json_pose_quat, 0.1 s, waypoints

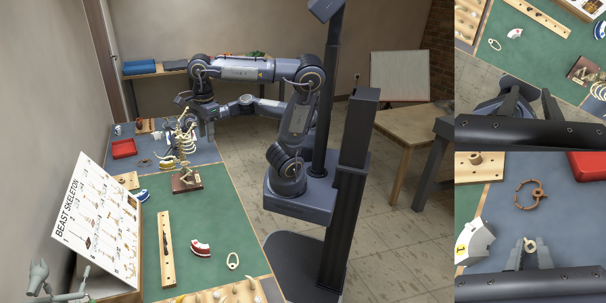R 745 47 18, 45 49 -75, 74 -67 1, 19. L 281 372 392, 0 0 -100, 89 -45 0, 37. Base. Camera -184 1118 849, 40 -76 -51, -90 -44 -5
{"right": {"position": [0.745, 0.047, 0.018], "rotation": [0.141, -0.854, -0.378, -0.327], "gripper": 0.019}, "left": {"position": [0.281, 0.372, 0.392], "rotation": [0.001, 0.852, 0.523, -0.002], "gripper": 0.037}, "base": [0.000, 0.000, 0.000]}

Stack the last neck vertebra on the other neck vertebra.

{"right": {"position": [0.745, 0.047, 0.090], "rotation": [0.141, -0.856, -0.376, -0.325], "gripper": 0.000}, "left": {"position": [0.281, 0.372, 0.393], "rotation": [0.002, 0.852, 0.524, -0.001], "gripper": 0.038}, "base": [0.000, 0.001, 0.000]}
